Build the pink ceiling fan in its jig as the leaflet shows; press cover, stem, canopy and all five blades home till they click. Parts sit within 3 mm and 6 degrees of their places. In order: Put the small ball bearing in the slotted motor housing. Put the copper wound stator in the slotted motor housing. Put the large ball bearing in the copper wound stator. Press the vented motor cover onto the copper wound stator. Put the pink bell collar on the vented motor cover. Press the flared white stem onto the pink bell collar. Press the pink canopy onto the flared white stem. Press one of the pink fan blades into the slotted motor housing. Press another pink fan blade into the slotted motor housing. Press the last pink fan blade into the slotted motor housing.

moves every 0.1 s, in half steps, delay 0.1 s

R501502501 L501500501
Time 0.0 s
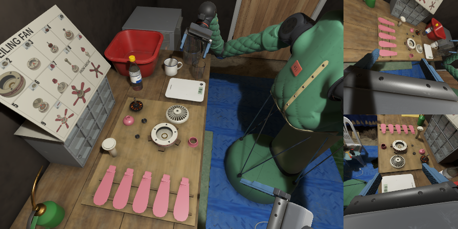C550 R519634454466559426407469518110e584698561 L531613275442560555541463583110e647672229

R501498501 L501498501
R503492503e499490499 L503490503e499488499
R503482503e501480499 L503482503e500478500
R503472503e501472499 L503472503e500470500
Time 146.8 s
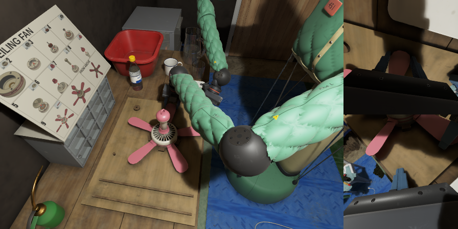C550 R531693406453570446425500566000e541598545 L493692418483599503597517484054e541601303

L500494489
L498496484
L497500480
hold
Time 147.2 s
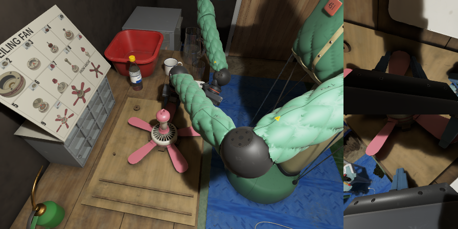C550 R531693406453570446425500566000e541598545 L493690418483598505597517484054e541600302

hold
hold
L498502490
L500502497
L500502503
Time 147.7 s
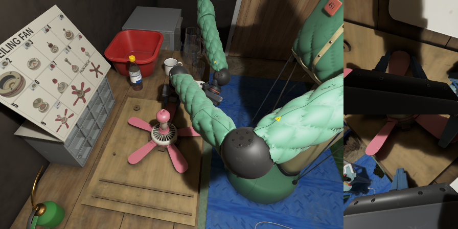C550 R531693406453570446425500566000e541598545 L493690418483599505597517484054e542600301

L502502507
L502500507
L503500506
hold
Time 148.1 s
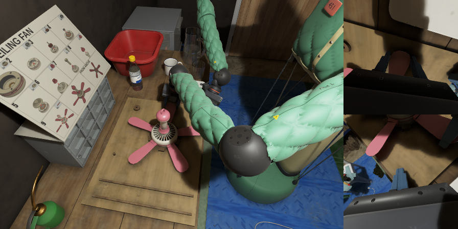C550 R531693406453570447425500566000e541598545 L493691418483599502597517485054e541600303

hold
L503500500
L501500499500502500512
hold
L501500499
hold
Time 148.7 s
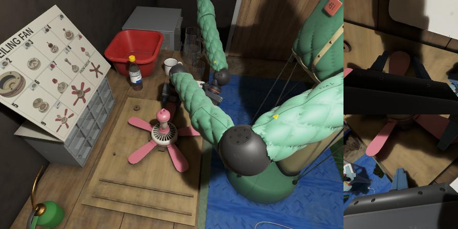C550 R531693406453570446425500566000e541598545 L493690419483599502597517484066e541600303

hold
hold
R501504501 L501480499
R503478503504500496540 L501454499500500500524
R509438508504500499540 L501426499
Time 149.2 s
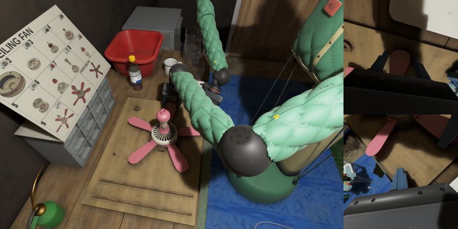C550 R531693406454571447425500566000e541597545 L493688418483599503597517484066e541600303

R519408515503500500540 L503408500
R527402524500500500540 L503400500
R530410529500500500540 L504406499
R525428526501500499538 L503424497
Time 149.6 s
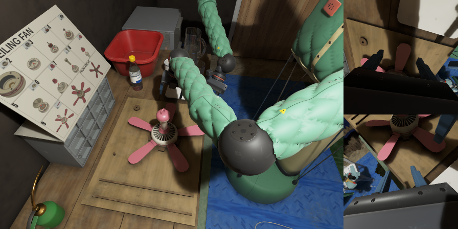C550 R534674411454572448425500566062e541586551 L493668419483599502597517484090e539590300

R519452518 L500448497
R510478507500500500500 L500476497
R504494501 L501494499
hold
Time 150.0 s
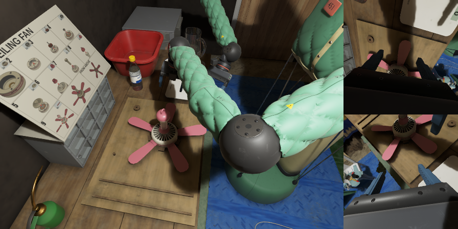C550 R537664414454572448425500566090e543579557 L493658418483599502597517484090e538584298

hold
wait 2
R501504496
hold
R501502496 L503502497
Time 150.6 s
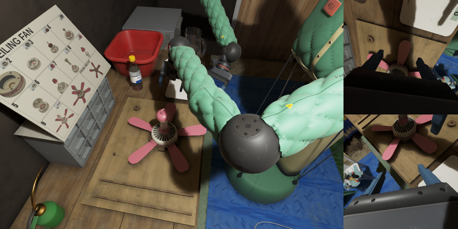C550 R537665414454572448425500566090e543579557 L493658418483599502597517484090e538584298

hold
hold
hold
hold
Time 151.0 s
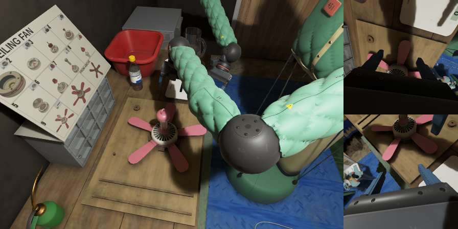C550 R537665414454572448425500566090e543579557 L493658418483599502597517484090e538584298

hold
hold
hold
hold
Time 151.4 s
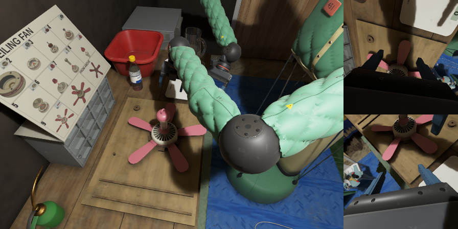C550 R537665414454572448425500566090e543579557 L493658418483599502597517484090e538584298

done
